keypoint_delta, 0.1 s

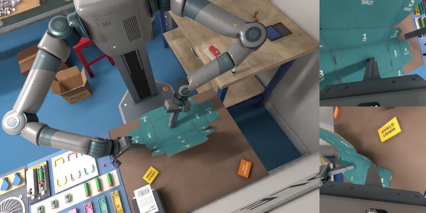R -202 952 274, 57 80 22, -75 61 -28, 0. L -58 982 398, -31 88 -37, -88 -41 -23, 0. Base. Camera 999, -11 88 46, 99 12 0

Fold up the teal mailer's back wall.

R529481585461531482449526477 L509508486481501520488506524 B500500500
